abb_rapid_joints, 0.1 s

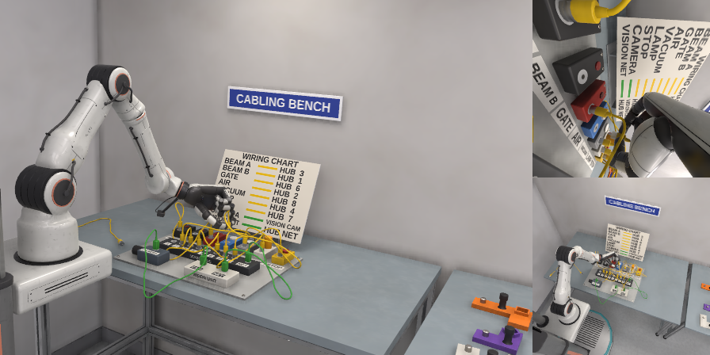R joints -4 35 114 92 -63 -87, 650 -189 95, -8 -87 -49, 100 -9 -1, 0, tips 27 51 154, 26 80 156, 9 64 88, -15 62 79, -32 59 72. Torso joints 573. Base. Camera -796 -1127 671, 85 48 -22, 50 -87 6
MoveAbsJ [-4.1,35.1,114.3,92.3,-63.4,-86.7], vmax, fine, tool0;
g_MoveTo 0.3;
Set_thumb [26.5,50.5,154.2];
Set_index [26.3,80.0,156.4];
Set_middle [9.4,64.3,88.5];
Set_ring [-14.6,61.6,79.2];
Set_little [-31.7,59.4,71.8];
Set_torso [572.6];
Set_base [0.0,0.0,0.0];

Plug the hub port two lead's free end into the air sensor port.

MoveAbsJ [-4.1,35.9,114.5,90.9,-63.2,-85.0], vmax, fine, tool0;
g_MoveTo 0.0;
Set_thumb [27.7,60.5,150.2];
Set_index [27.4,70.1,151.7];
Set_middle [9.4,64.2,88.6];
Set_ring [-14.3,62.1,78.4];
Set_little [-31.2,59.4,71.4];
Set_base [-0.1,-0.1,0.0];
